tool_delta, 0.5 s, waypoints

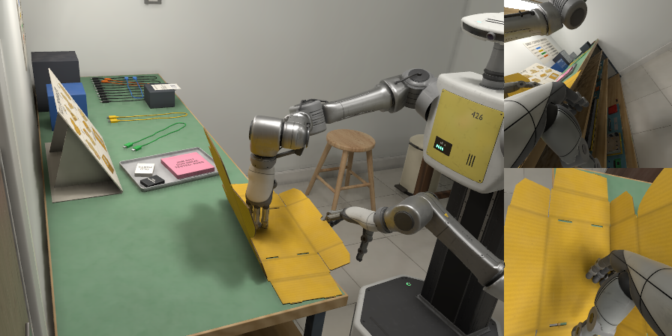R 88 664 1104, 16 81 56, -23 59 -78, 83, tips 11 1 134, 24 100 135, 6 102 135, -11 101 131. L 307 737 1078, -24 95 17, 66 29 -69, 104, tips 9 10 133, 25 -112 135, 6 -113 135, -10 -111 132. Base. Camera 1510, 3 44 90, 100 -7 0

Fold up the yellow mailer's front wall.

R500504509503501500515t500500500i503522495m500508500r500500500 L452440433470505495500t500500500i500500500r498496499 B500500500
